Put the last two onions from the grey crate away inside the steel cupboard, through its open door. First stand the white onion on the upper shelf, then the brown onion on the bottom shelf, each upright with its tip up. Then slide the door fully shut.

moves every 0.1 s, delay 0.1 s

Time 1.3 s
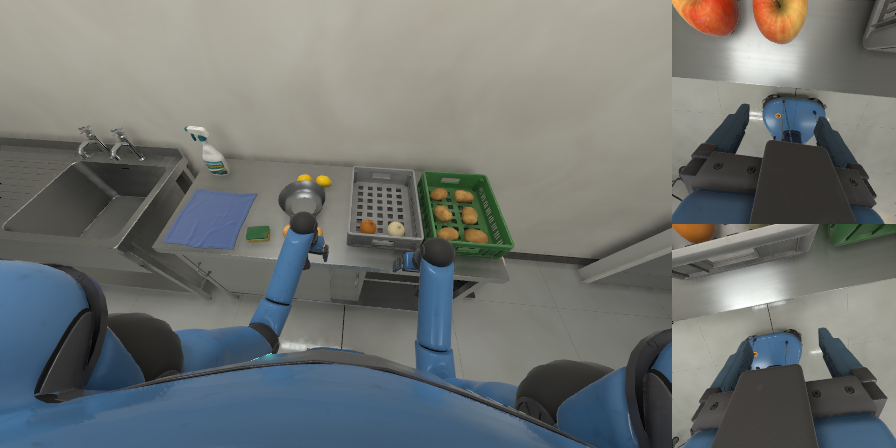C556 R566679330503597524600500491094e559654243 L479692337501600507598500481094e455653259

R502499557505500500500 L482511465501502500500
R502499557505500500500 L487508475501501500500
R502501556505500499500 L493505486
R502504557505500499500 L497502494
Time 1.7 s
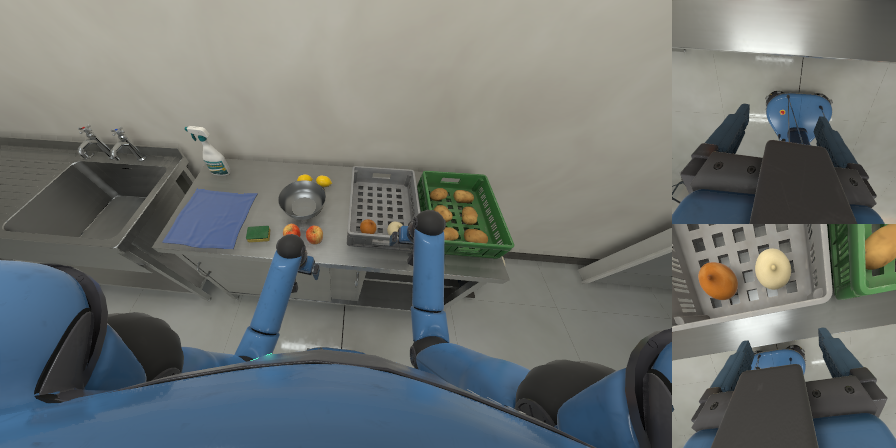C556 R567679355503595531600500491094e561651263 L473696326502600509598500479094e451654245

R503507556504500500500
R504509553504500500500
R504509544504500500500
R503507532503500499500
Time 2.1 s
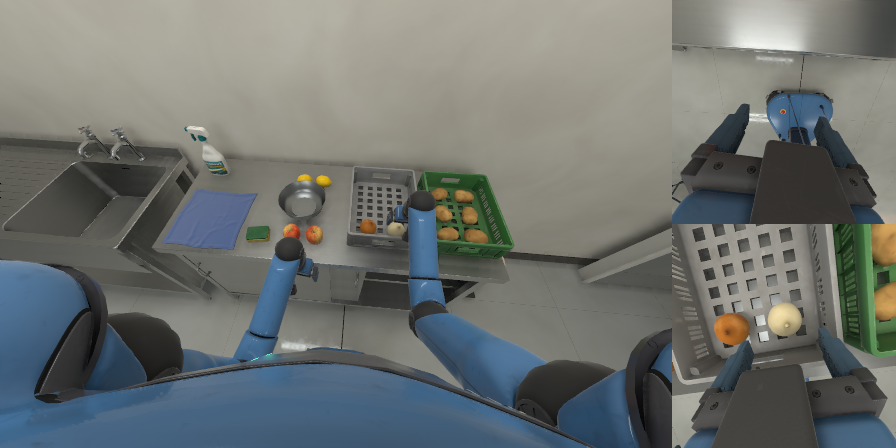C556 R568683378503594535600500491094e561644279 L473696325501600509598500479094e451654244

R502504518
R501501507
R500501501501500500500
R500500500
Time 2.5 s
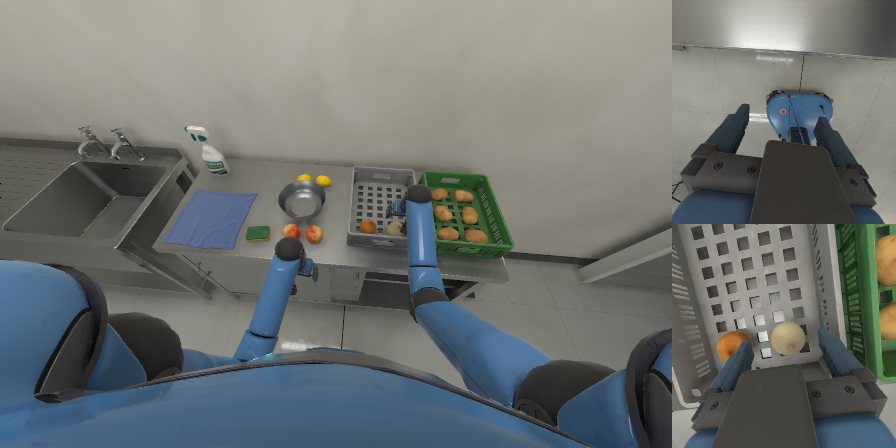C556 R568684383504593537600500491094e562642283 L473696325501600509598500479094e451654245

hold
hold
R501502499
R501509499
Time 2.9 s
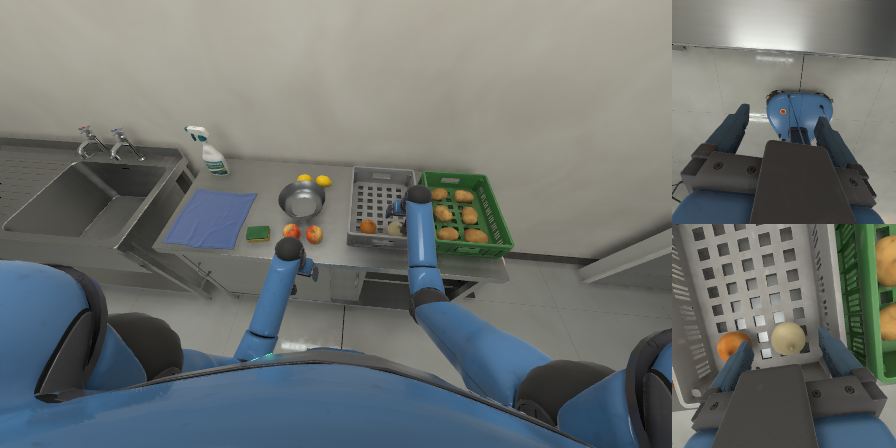C556 R568684383504593537600500491094e562642283 L473696325501600509598500479094e451654245

R501519498
R501530498
R501538499
R500537499
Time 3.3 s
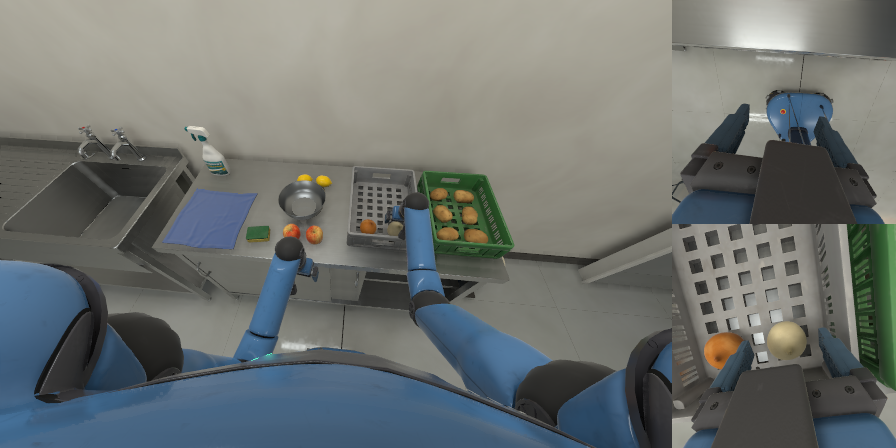C556 R569698383504593537600500491094e562643282 L473696325501600509598500479094e451654245

R500531500
R500524500
R500518500
R500510499
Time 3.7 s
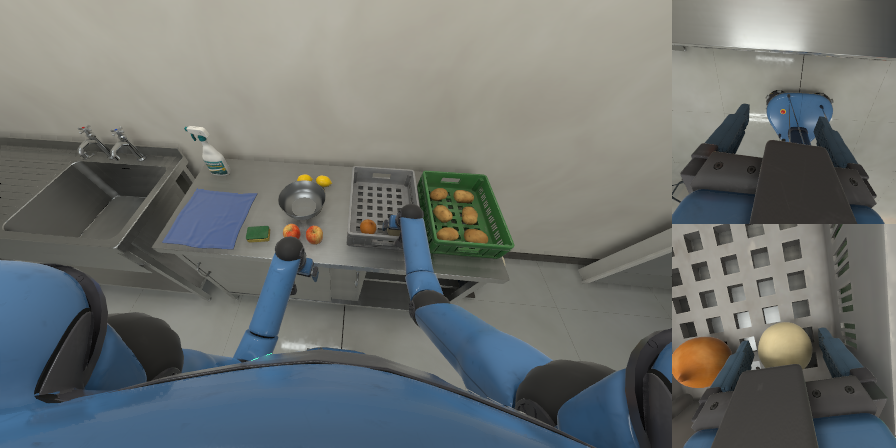C556 R569708383504593537600500491094e562643282 L473696325501600509598500479094e451654245

hold
hold
R500500500500500500460
R500500500500500500460
R499499500500500500460
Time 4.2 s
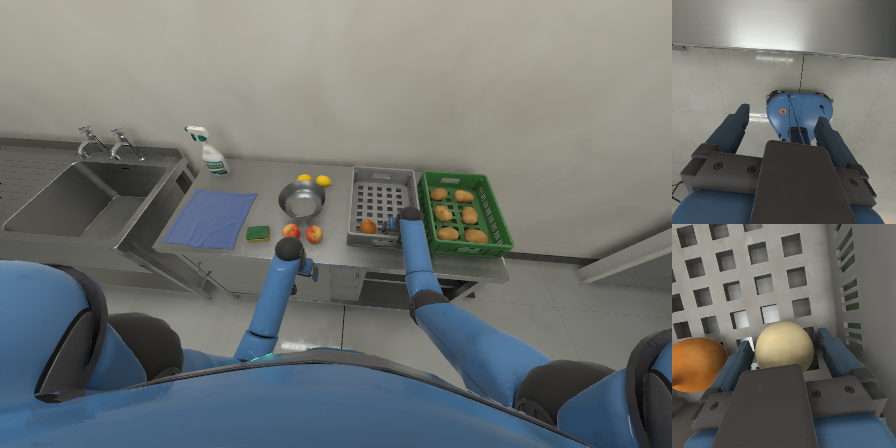C556 R569709383504593537600500491094e562643282 L473696325501600509598500479094e451654245

R499499499500500500460
R500500499500500500460
R500500500500500500490
R500500500500500500490
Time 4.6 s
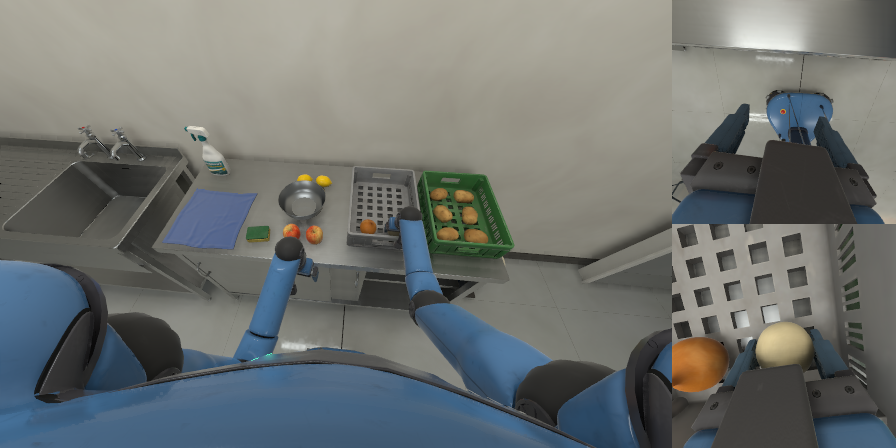C556 R568709383504593537600500491073e562643282 L473696325501600509598500479094e451654245

R500500500500500500490
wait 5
R500489500
R500477500
R500464500
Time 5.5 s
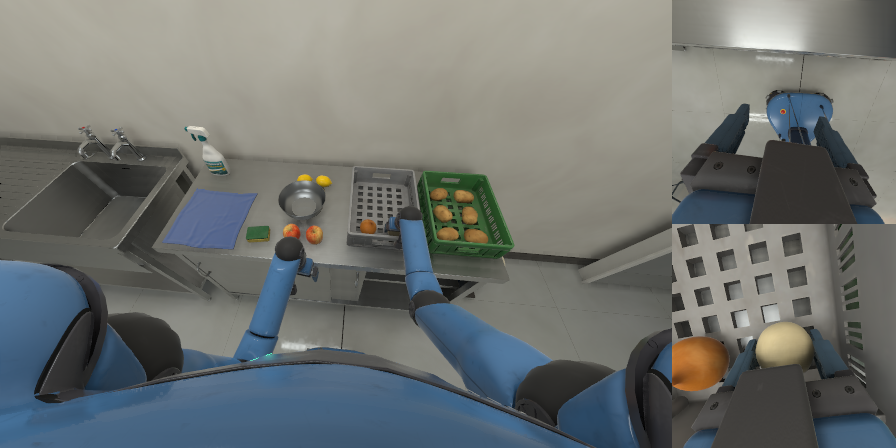C556 R568705383504593537600500491073e561643281 L473696325501600509598500479094e451654245

R500455498
R499452490501500500500
R498454481502500500500
R499462469503500500500
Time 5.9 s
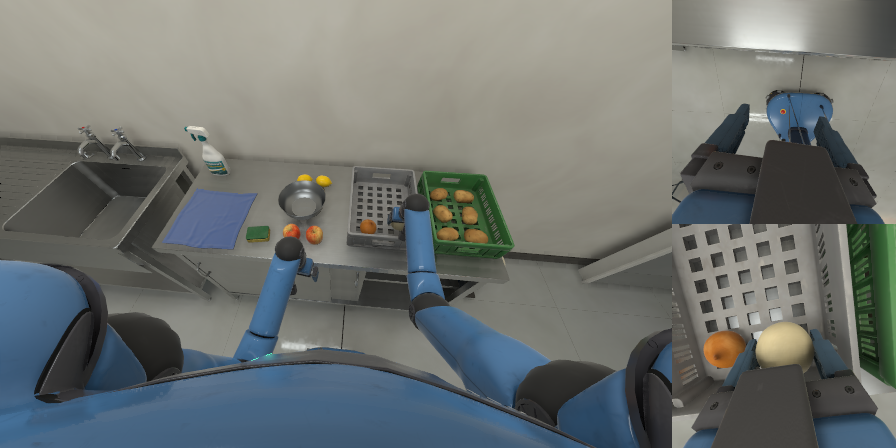C556 R568687380504592538600500491073e561645277 L473696325501600509598500479094e451654244

R502470461503500500500
R504483455503500500500
R504496452504500500500
R505508451504500499500
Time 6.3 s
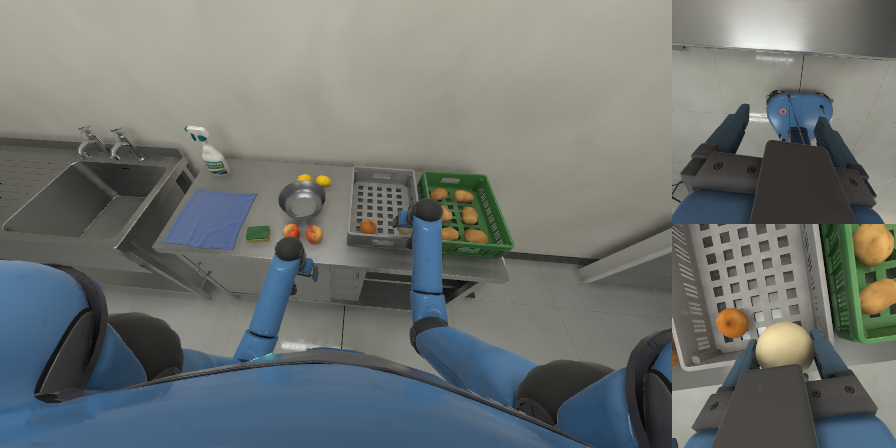C556 R569676363504590543600500491073e561652259 L473696325502600509598500479094e451654245

R505516452503500499500
R505522454503500500500
R504524457503500500500
R504525459503500499500
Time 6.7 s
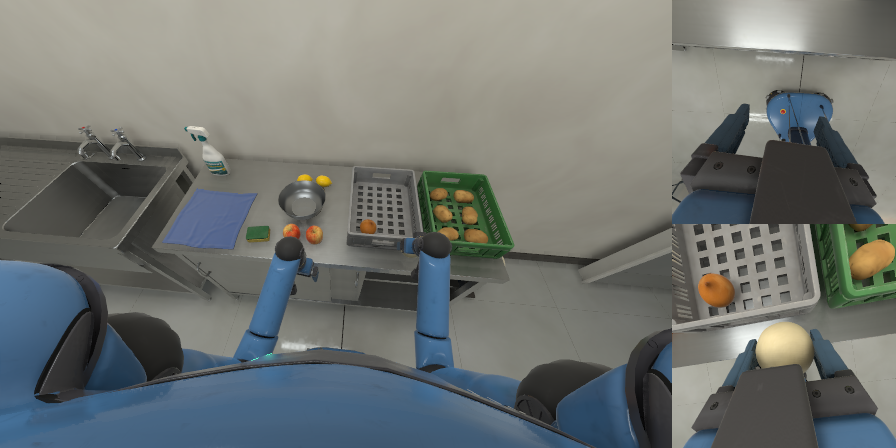C556 R572685340504588548600500491073e559654235 L473696325502600509598500479094e451654245

R504524462503500499500
R504519469502500500500
R502513479
R501507490
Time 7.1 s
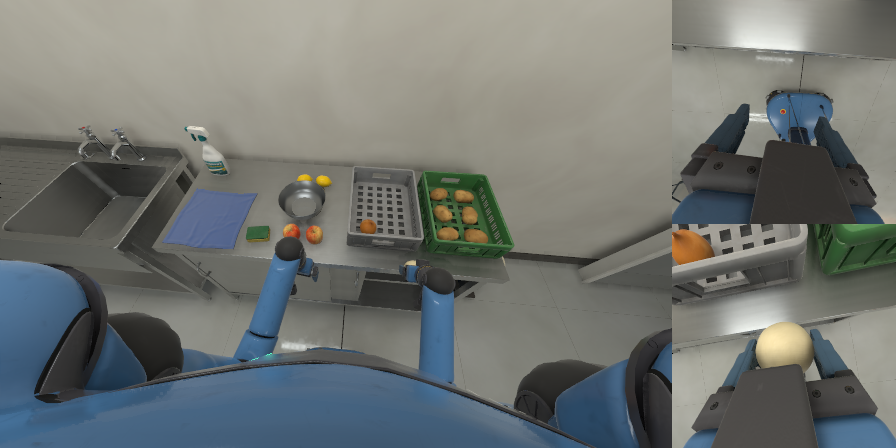C556 R573693327504586551600500491073e555652219 L473696325501600509598500479094e451654245

R500502497 L500500501
hold
hold
hold
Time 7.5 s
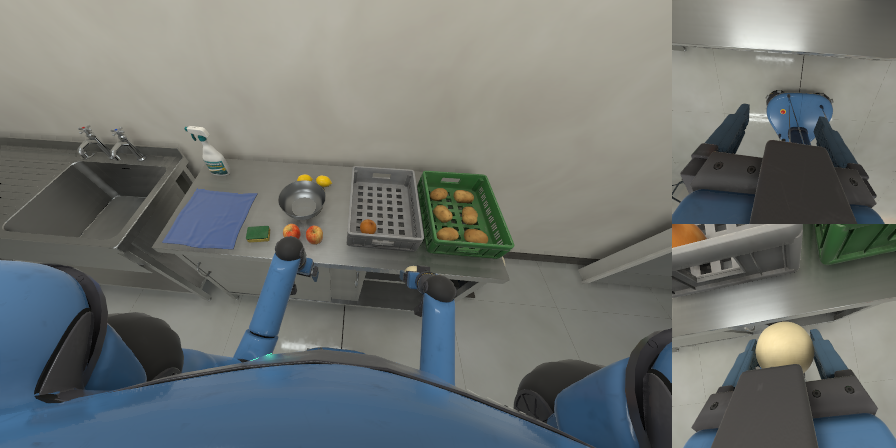C556 R573695325505586551600500491073e555652217 L473696325501600509598500479094e451654245

R500501500501500500500 L500501499
R500504500e500505499 L500505499e500505500
R500508499e500510499 L500509500e500510500
R500512500e500514500 L500512500e500514500
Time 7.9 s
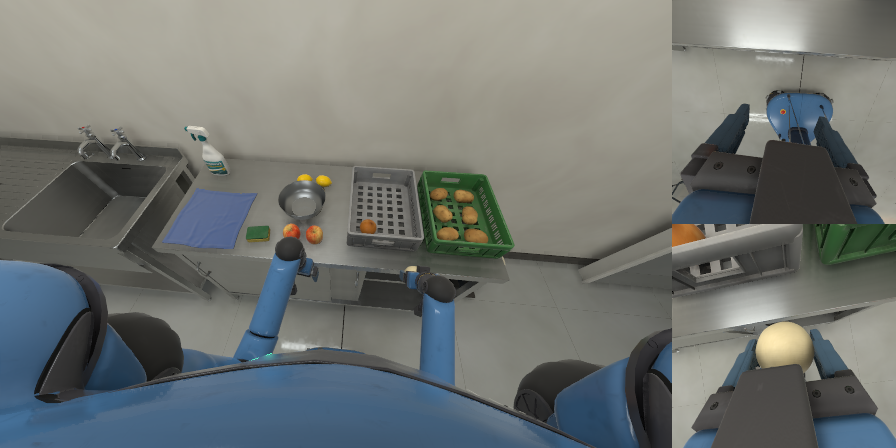C556 R573695326505586551600500491073e555652217 L473696325501600509598500479094e451655245

R500515500e500517500 L500515500e500517500
R500519500e500520500 L500519500e500520500
R500522500e500521500 L500522500e500521500
R500524500e500521500 L500525500e500521499
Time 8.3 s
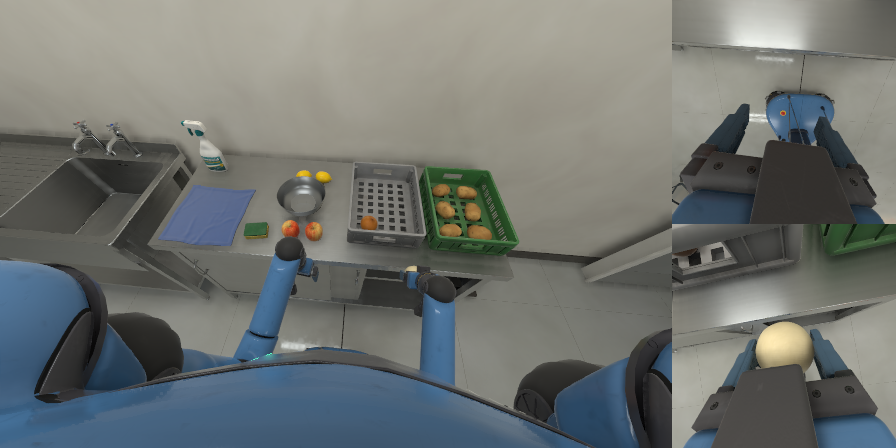C556 R573695325505586551600500491073e555653217 L473696325501600509598500479094e451655245

R500524500e500521500 L500525500e500521499
R500522499e500521500 L500523500e500521499
R500520499e500521500 L500521500e500521499
R500519500e500521500 L500520500e500521500
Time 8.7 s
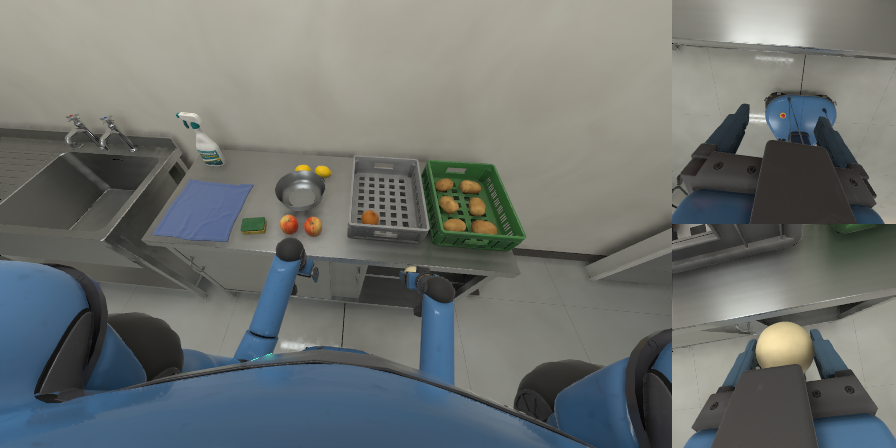C556 R573696325505586551600500491073e555653217 L473697325501600509598500479094e451655244

R500520500e500521500 L500519500e500521500
R500521500e500521500 L500520500e500521500
R500521499e500521500 L500521500e500521499
R500521499e500521500 L500522500e500521499
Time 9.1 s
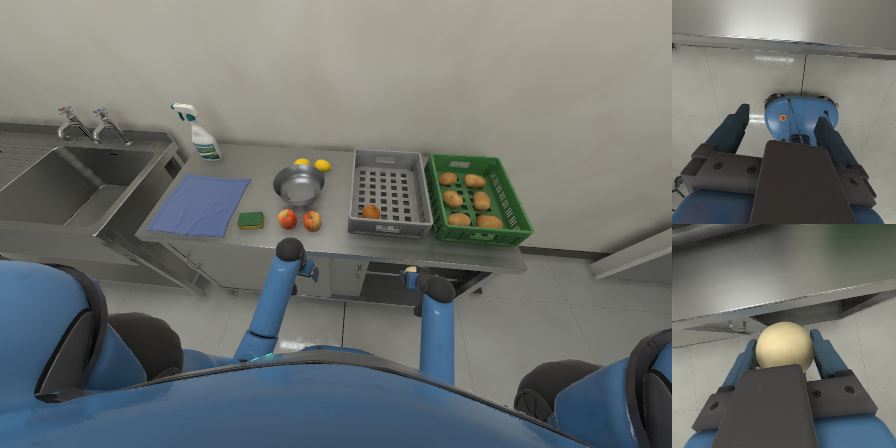C556 R573696326505586551600500491073e555653217 L473697325501600509598500479094e451655245

R500520500e500521500 L500520499e500521499
R500520500e500521500 L500520499e500521499
R499519500e500521500 L500520500e500521500
R499519499e500521500 L500520500e500521500
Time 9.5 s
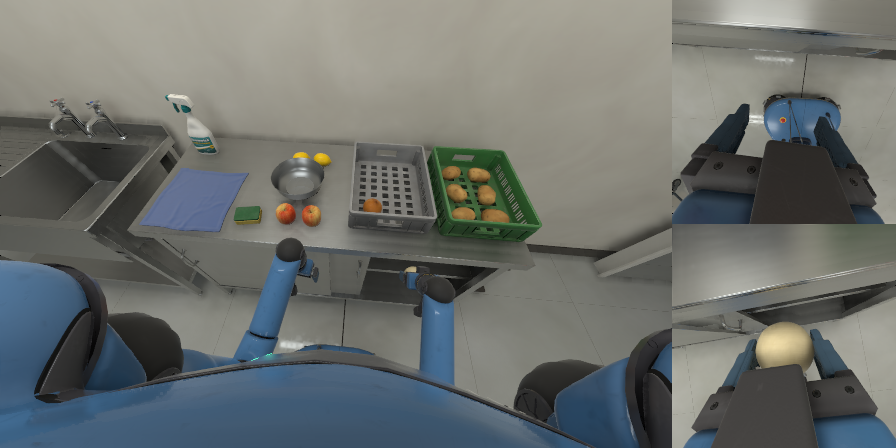C556 R573697326505586551600500491073e555653217 L473697325501600509598500479094e451655244

R500520499e500521500 L500521500e500521500
R500520500e500521500 L499520500e500521500
R500521500e500521501 L499521500e500520500
R500520500e500520500 L500520500e500520500
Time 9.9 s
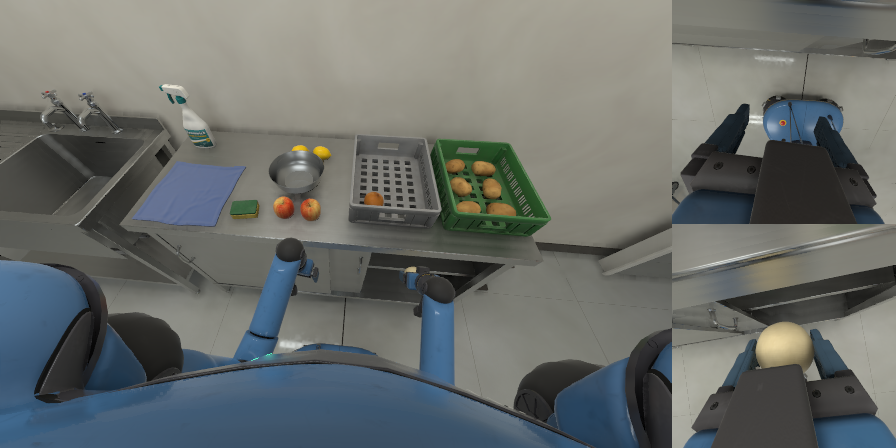C556 R573696325505586551600500491073e555653217 L473697325501600509598500479094e451655244

R500518500e500520500 L500519500e500520500
R500519500e500520500 L500519500e500520500
R500519500e500520500 L500519500e500520500
R500519500e500520500 L500520500e500520500
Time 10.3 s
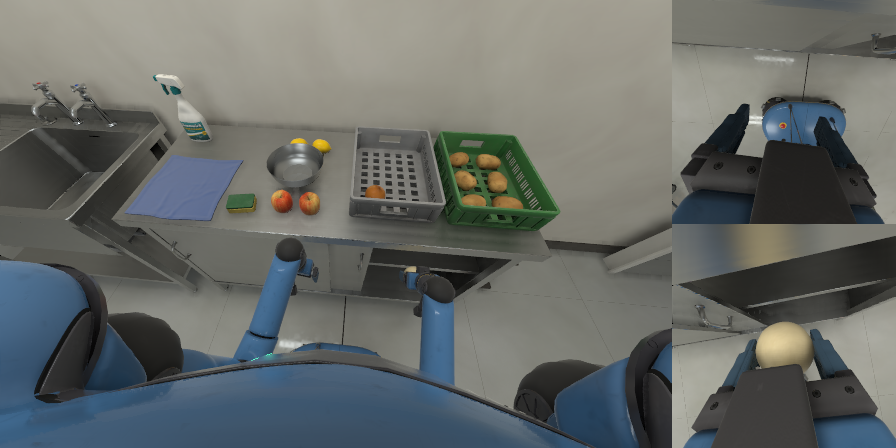C556 R573697326505586551600500491073e555653217 L473697325501600509598500479094e451655244

R500519499e500520500 L500520500e500520500
R500520499e500520500 L500520500e500520500
R500519500e500520500 L500519500e500520500
R500520500e500520500 L500520500e500520500
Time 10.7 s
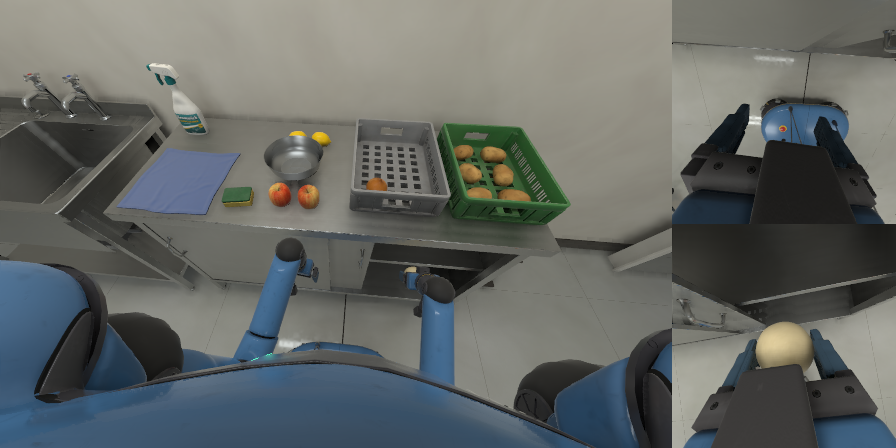C556 R573696325505586551600500491073e555653217 L473697325501600509598500479094e451655245

R500519500e500520500 L500519500e500520500
R500519500e500520500 L500520499e500520499
R500519500e500520500 L500520499e500520499
R500519499e500520500 L500520500e500520500
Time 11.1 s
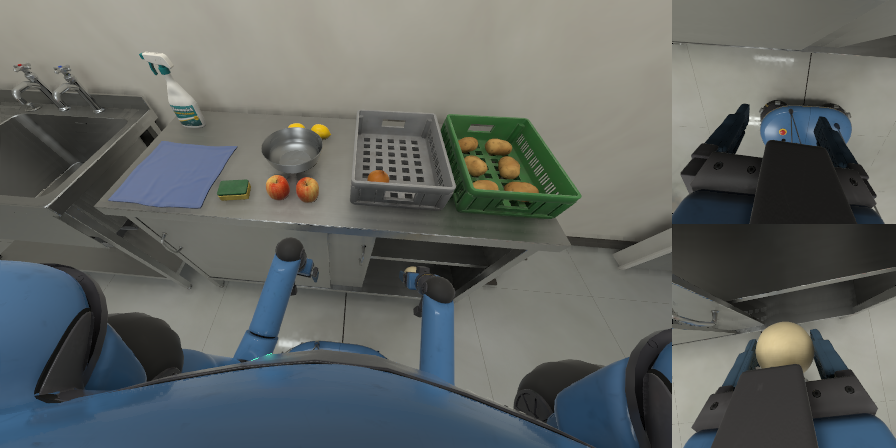C556 R573697326505586551600500491073e555653217 L473697325501600509598500479094e451655244

R500518499e500520500 L500519500e500520500
R500517500e500520500 L500517500e500520500
R500514500e500520501 L500514500e500520501
R500510500e500516501 L500510500e500516501
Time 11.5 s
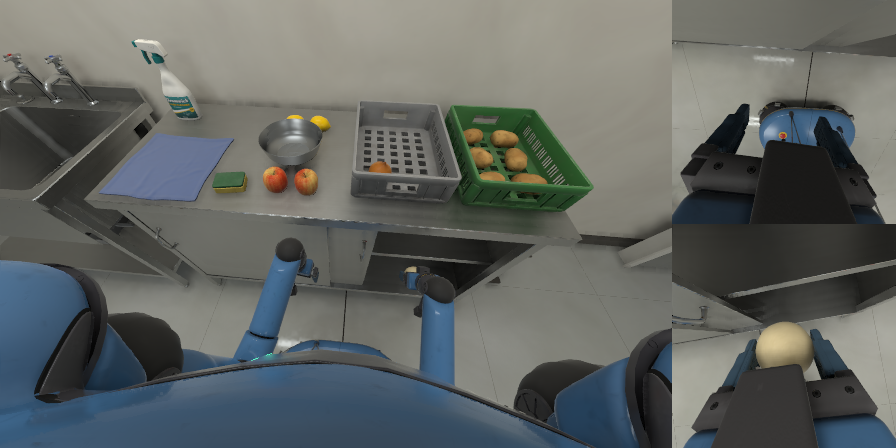C556 R573696325505586551600500491073e555653217 L473697325501600509598500479094e451655245

R500506500e500510501 L500507500e500510500
L500504500
hold
hold
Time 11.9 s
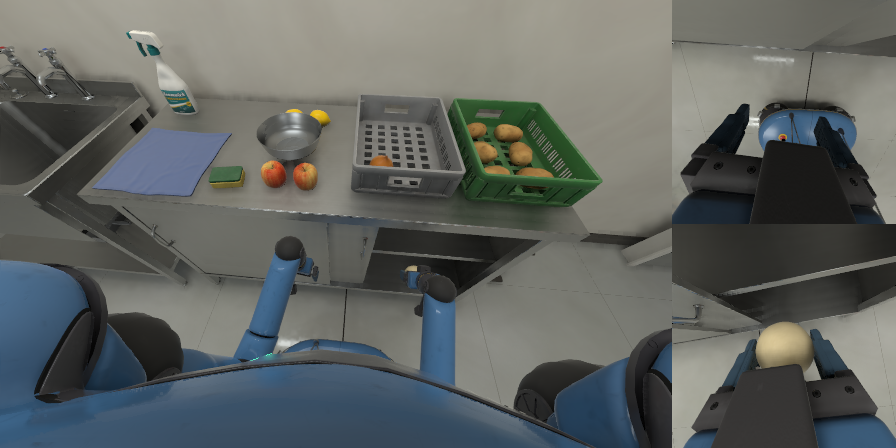C556 R573694325505586551600500491073e555652217 L473695325501600509598500479094e451654245

hold
R502505510
R505510521
R508514533 L500500500
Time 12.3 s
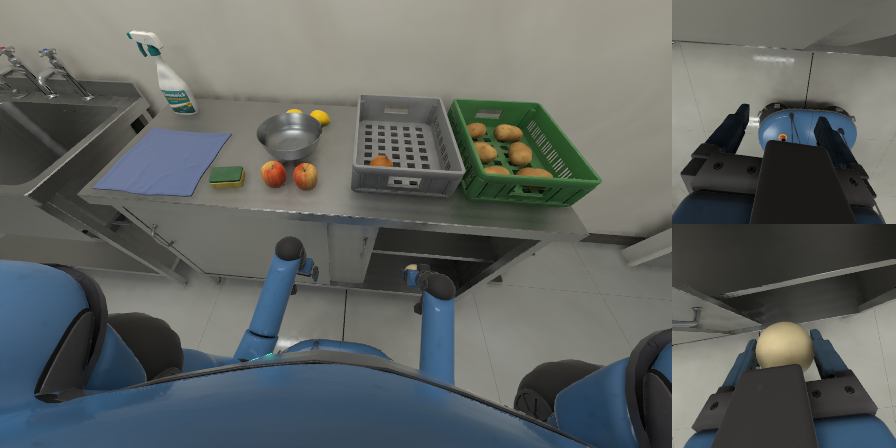C556 R574697330505586551600500491073e556653222 L473696325501600509598500479094e451654245

R509517542
R510518546
R510518548499500500500
R510517548497500500500
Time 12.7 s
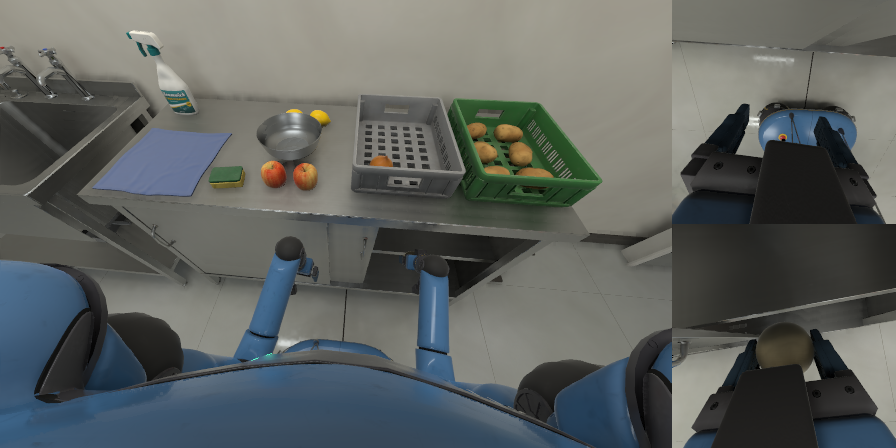C556 R579705350504586551600500491073e560654242 L473696325501600509598500479094e451654245

R510515548495500500500
R509512545492500501500
R507509542490500501500
R505506536492500500500
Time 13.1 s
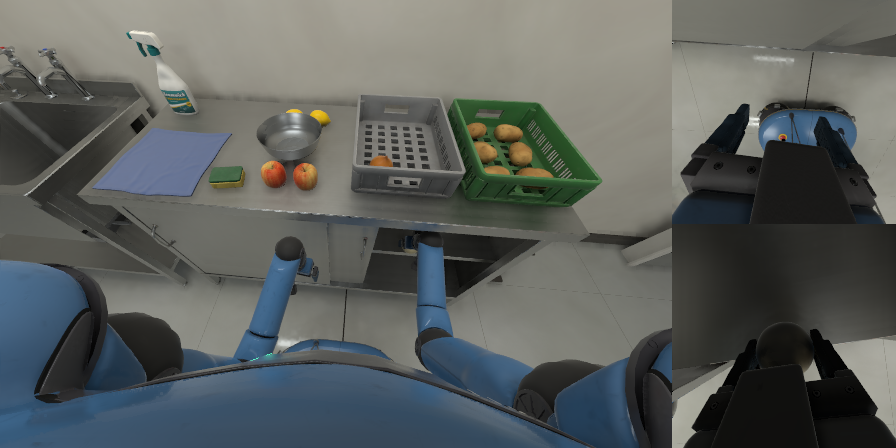C556 R583712372503592539600500491073e565649268 L473696325501600509598500479094e451654245

R503505531496500500500
R502505525
R502504520
R501502511
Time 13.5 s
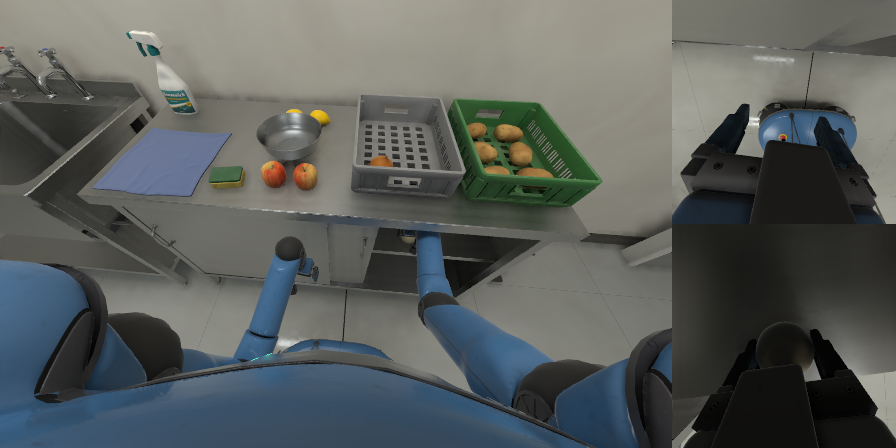C556 R584714382503593537600500491073e567641283 L473696325501600509598500479094e451654245

hold
hold
hold
R500501499
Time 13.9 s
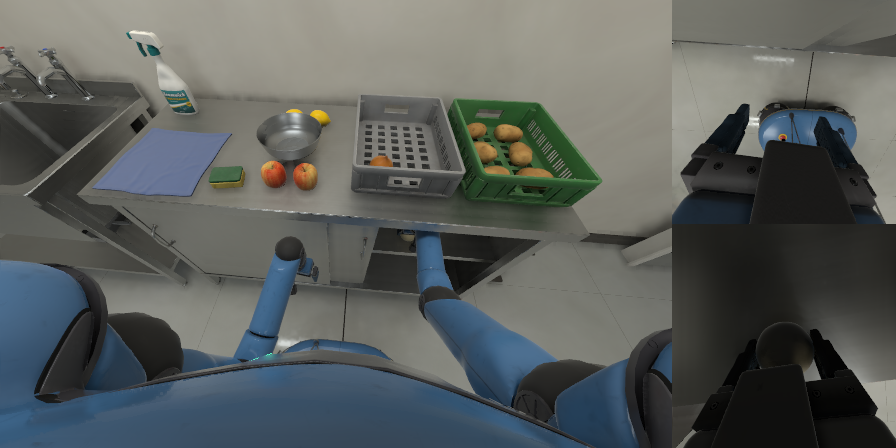C556 R584714382503593537600500491073e567641284 L473696325501600509598500479094e451654245

R500503500
R500505500
R500505500
R500499500
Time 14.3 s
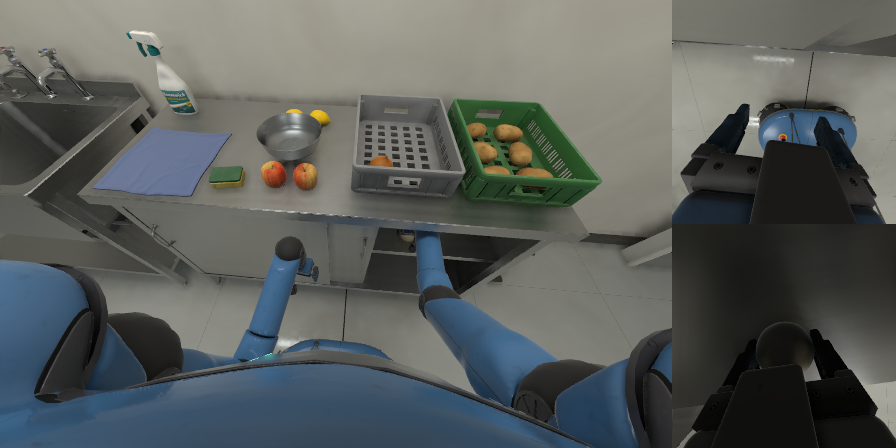C556 R584715383504593538600500491073e568641285 L473696325502600509598500479094e451654245

hold
hold
R500499499
hold
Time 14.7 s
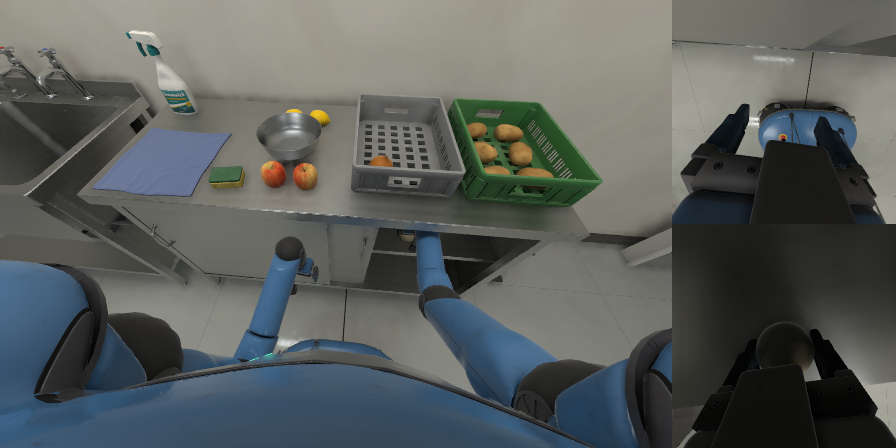C556 R584715382503593537600500491073e568641284 L473696325501600509598500479094e451654245

hold
R500500500500500500522
hold
hold
hold
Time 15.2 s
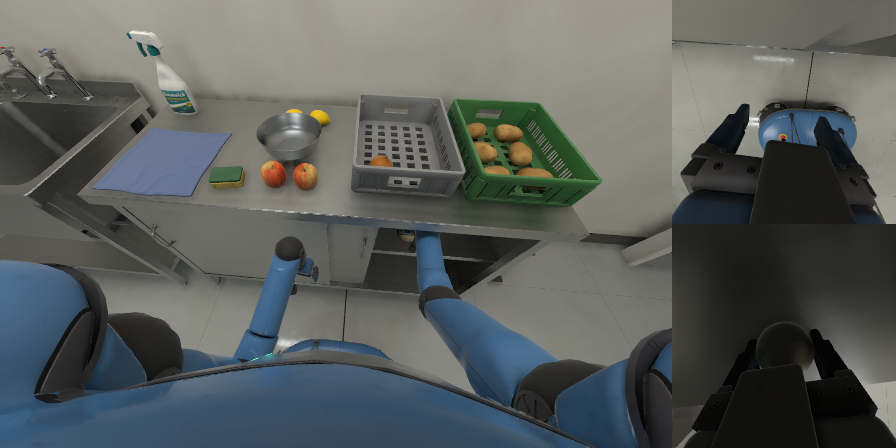C556 R584715382503593537600500491074e568641284 L473696325501600509598500479094e451654245

hold
hold
hold
hold
R499498488
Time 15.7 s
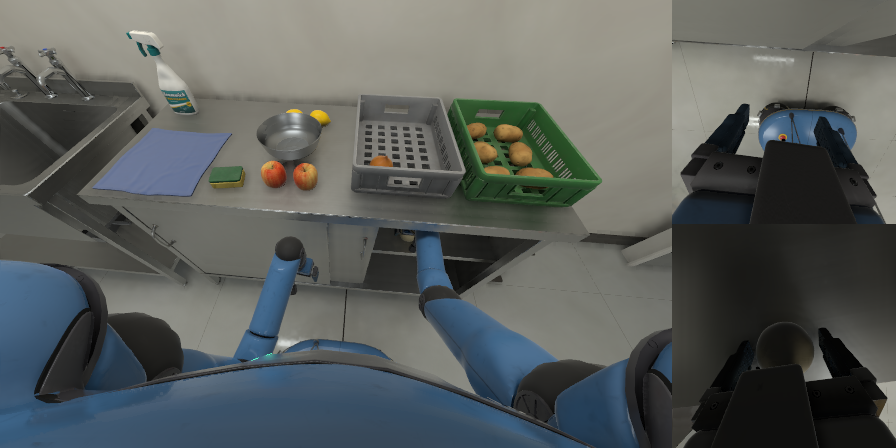C556 R584715383503593537600500491094e568641284 L473696325501600509598500479094e451654245

R497495475
R496493463503500500500
R495490456506500499500
R492486452508500499500
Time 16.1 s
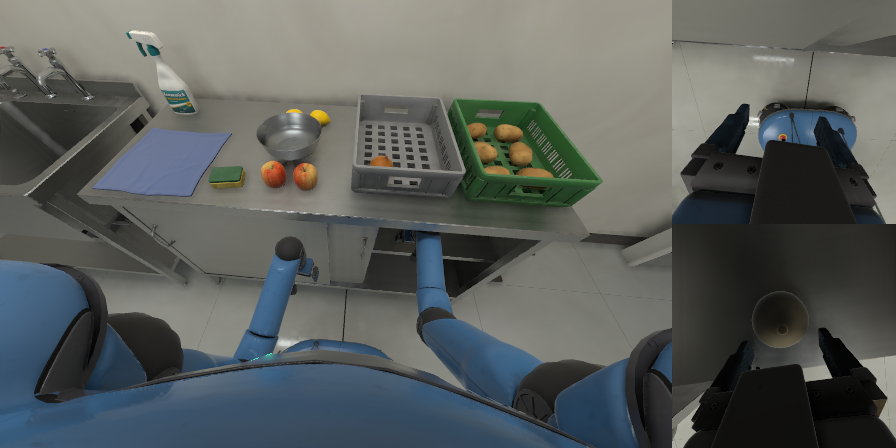C556 R582712368504591541600500491094e564650266 L473696325501600509598500479094e451654245

R489481452508500499500
R487476454506500499500
R485472457504500500500
R485470460503500500500
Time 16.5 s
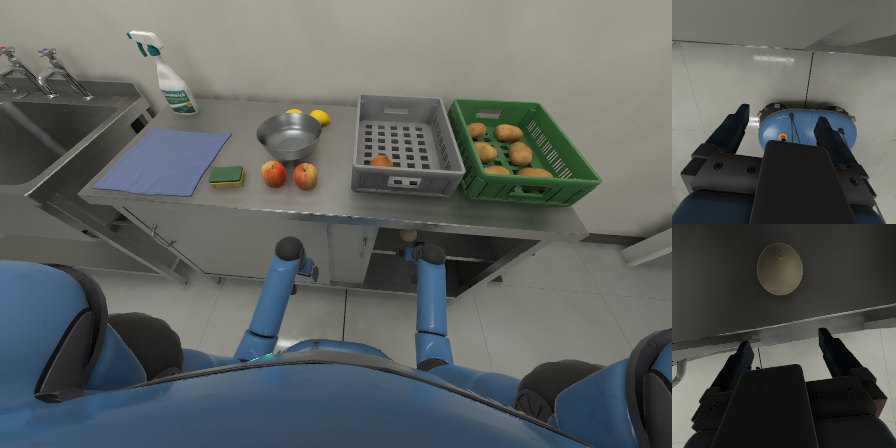C556 R577702348505587550600500491094e559654240 L473696325502600509598500479094e451654245

R486470463503500500500
R489475471
R492482480501500500500
R495491490
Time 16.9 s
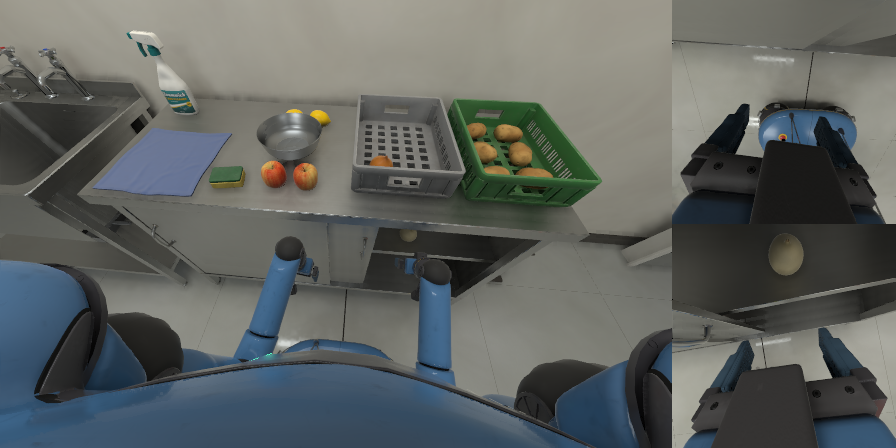C556 R572691335505585552600500491094e557653226 L473696325502600509598500479094e451654245

hold
hold
hold
R500499500 L500499500
R500495500e500496500 L500495500e500496500
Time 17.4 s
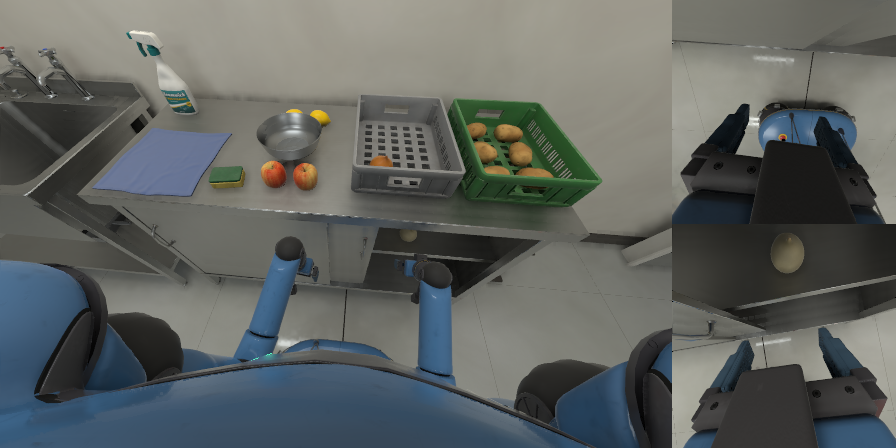C556 R571690334505585552600500491094e557653225 L473696325501600509598500479094e451654245

R500488500e500488499 L500488500e500488500
R500481500e500481499 L500481500e500481500
R500476500e500479500 L500476500e500479500
R500473500e500479501 L500473500e500479501
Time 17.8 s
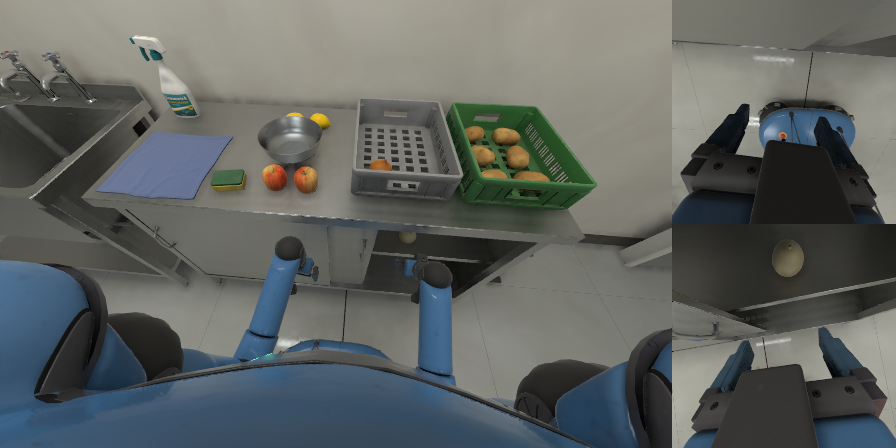C556 R571690334505585552600500491094e557652225 L473695325501600509598500479094e451653245

R500476500e500479500 L500477500e500479501
R500479500e500479499 L500479500e500479500
R500480500e500479499 L500480500e500479500
R500479500e500479499 L500479500e500479500
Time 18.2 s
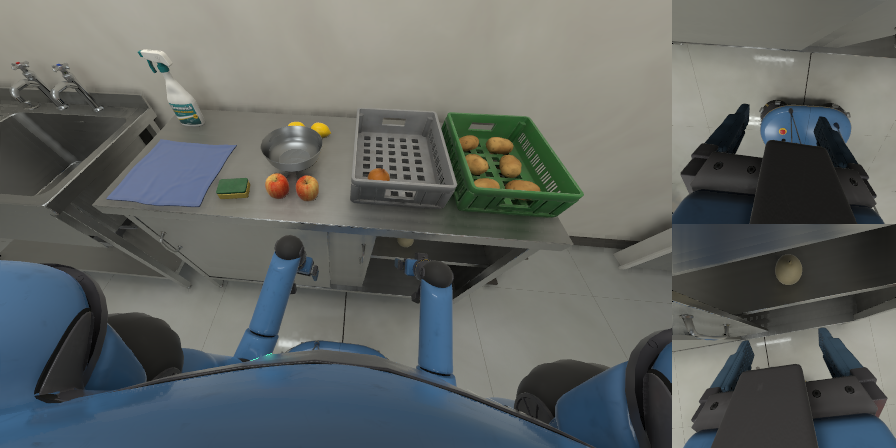C556 R571689334505585552600500491094e557653225 L473694325501600509598500479094e451654245

R500479500e500479500 L500479499e500479500
R500482500e500479499 L500482499e500479499
R500489500e500483498 L500489500e500483498
hold
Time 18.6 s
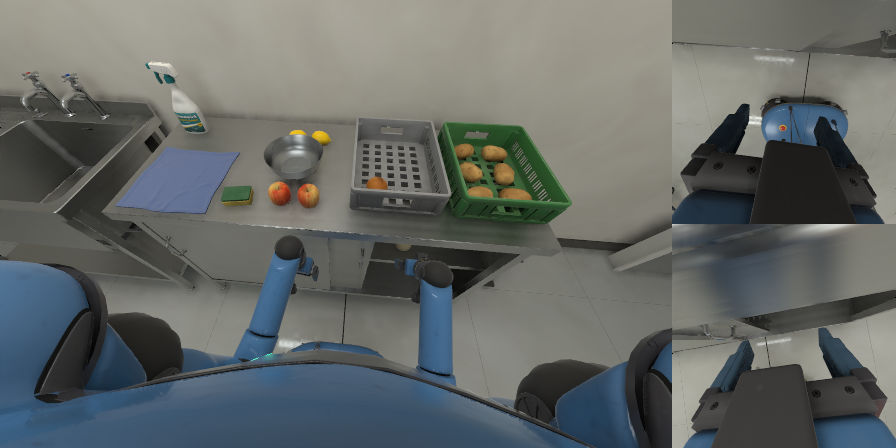C556 R571689334505585552600500491094e557653225 L473695325501600509598500479094e451653245

hold
hold
hold
R497489498
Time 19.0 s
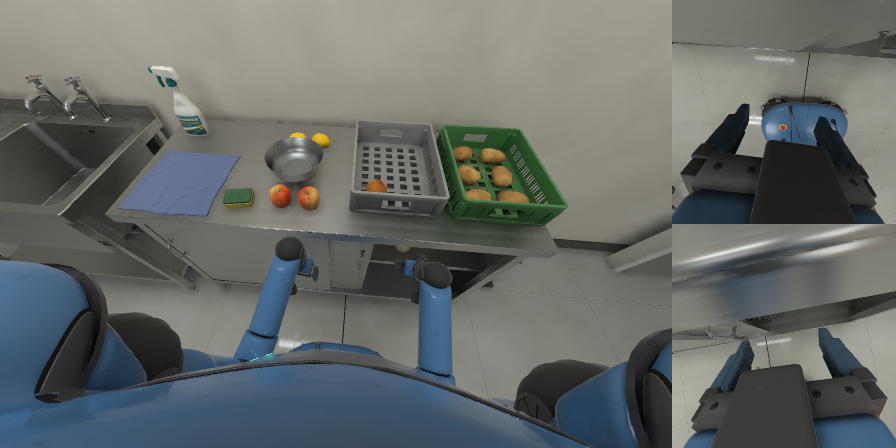C556 R571690334505585552600500491094e557653225 L473696325501600509598500479094e451654245

R492477495501500500500
R488465493
R485457492502500499500
R483452493
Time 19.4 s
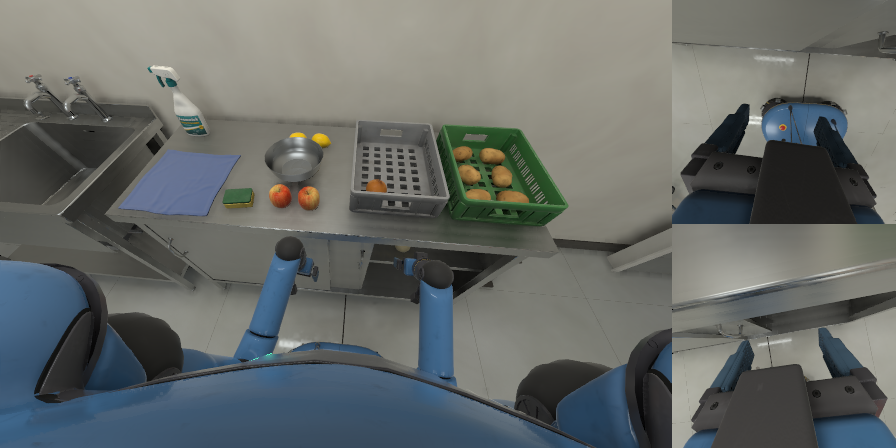C556 R568679332505584554600500491094e558653224 L473696325501600509598500479094e451654245

R482450496502500500500
R483450503504500500500
R484450510504499500500
R484451517505499500500
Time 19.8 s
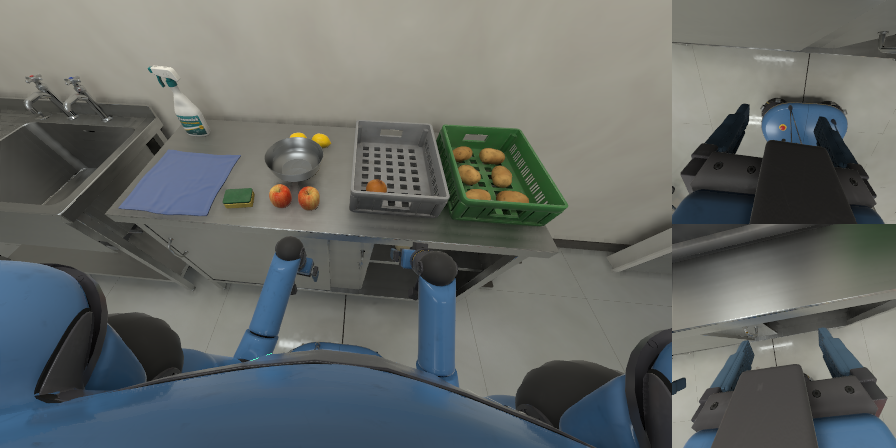C556 R560657331506581558600500491094e559654233 L473696325501600509598500479094e451654245

R485453523505500500500
R486456528505500500500
R486457532506500500500
R486460534506500499500
